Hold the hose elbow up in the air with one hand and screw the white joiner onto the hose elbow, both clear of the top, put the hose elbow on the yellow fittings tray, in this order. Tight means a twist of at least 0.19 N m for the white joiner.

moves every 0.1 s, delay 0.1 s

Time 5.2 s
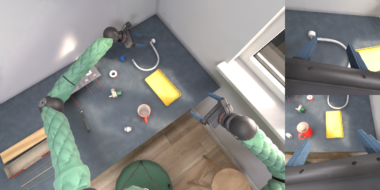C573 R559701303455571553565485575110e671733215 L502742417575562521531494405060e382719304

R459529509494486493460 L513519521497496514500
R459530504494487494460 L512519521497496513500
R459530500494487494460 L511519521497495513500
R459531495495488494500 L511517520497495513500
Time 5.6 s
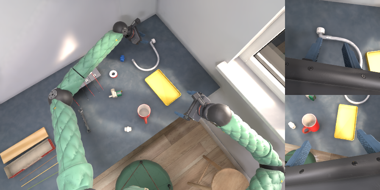C573 R543714306453579539549487586110e660736229 L506750426562575522537496407048e395715312

R460530491496489495500 L510515518497496513500
R460530485496490496500 L509514515497496512500
R459530482496491496460 L508512514497496510500
R460530481496492496473 L507509512498497508500
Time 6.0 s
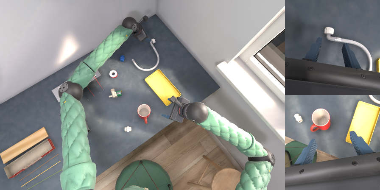C573 R523729300454585525533490594052e649741238 L510758435546586520544498410048e409711319

R459530480496491496500 L506507509499498507500
R460530479496491496500e470518513 L505505507499498506500
R461530479496492496500 L503504505499499504500
R461529479497492496500 L503501502500499502500
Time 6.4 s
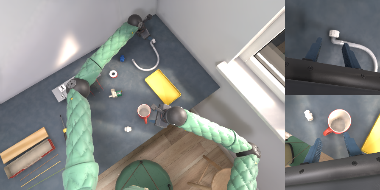C573 R506743292457589514520494598051e636748244 L511761438540590520545499411048e417709322

R462528480497492496500
R465526481497493497500
R469523483497494497500
R474519486497494497500
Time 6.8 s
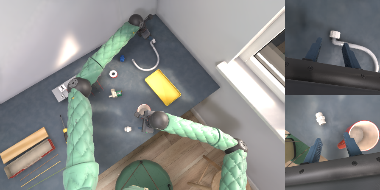C573 R492753285460592507511498599051e624753249 L512761438539590520546500411048e418709322

R479515489498495498500
R484512491499497499500
R488508492499498499500
R494504495
